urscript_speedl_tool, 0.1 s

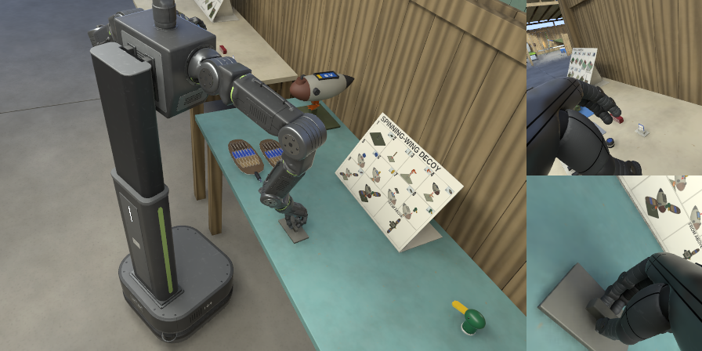R 189 1064 928, 7 98 -16, 88 1 47, 11, tips 12 26 105, 20 49 106, 5 50 105, -9 34 55, -18 33 50. L -211 801 1816, 55 79 27, 4 29 -96, 50, tips 12 -7 104, 20 -70 105, 6 -70 105, -8 -34 55, -18 -33 50. Base. Camera 1888, 5 67 74, 100 -8 0

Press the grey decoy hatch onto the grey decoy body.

speedl(in_tool([0.000, 0.000, 0.000, 0.00, 0.00, 0.00]), a=5) # right
rq_move(255) # right
set_thumb([-0.003, -0.015, -0.004]) # right
set_index([0.002, 0.013, -0.003]) # right
set_middle([0.000, -0.014, 0.001]) # right
set_ring([0.000, 0.000, 0.000]) # right
set_little([0.000, 0.000, 0.000]) # right
speedl(in_tool([0.000, 0.000, 0.000, 0.00, 0.00, 0.00]), a=5) # left
rq_move(97) # left
set_thumb([0.000, 0.000, 0.000]) # left
set_index([0.000, 0.000, 0.000]) # left
set_middle([0.000, 0.000, 0.000]) # left
set_ring([0.000, 0.000, 0.000]) # left
set_little([0.000, 0.000, 0.000]) # left
set_base([0.000, 0.000, 0.00])
